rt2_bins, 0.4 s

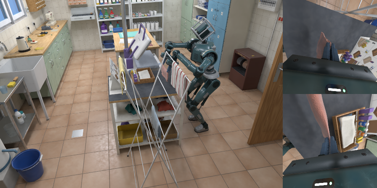R 501 15 206, 36 -1 -93, 93 0 36, 5. L 499 236 209, 38 0 -92, 92 1 38, 4. Base. Camera 1034 2109 1134, -11 -84 -52, -99 15 -4

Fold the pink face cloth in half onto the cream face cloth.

0 134 116 129 128 123 128 239 134 116 129 128 126 128 255 128 128 128
